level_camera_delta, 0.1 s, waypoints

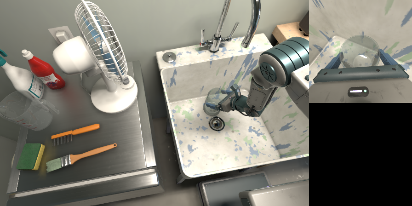R 269 842 468, -48 66 58, 78 1 63, 110. Camera 1515, -6 88 47, 100 7 0

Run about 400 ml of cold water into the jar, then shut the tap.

R507462492500499499500
